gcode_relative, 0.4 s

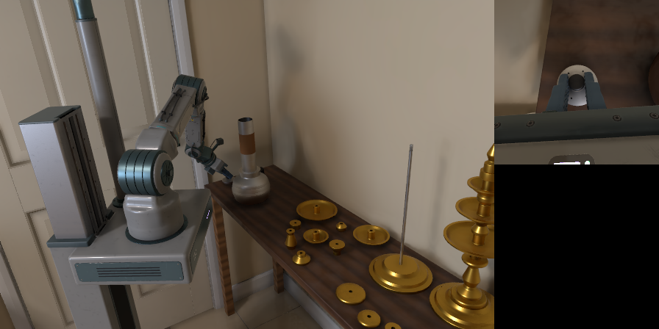R 153 670 48, 47 42 -78, 67 -74 0, 20. Base. Camera 416 -881 776, -10 91 -40, 99 8 -8

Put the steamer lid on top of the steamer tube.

G91 G1 X10.7 Y-0.6 Z82.9 A-0.1 B0.2 C0.8 S8.5
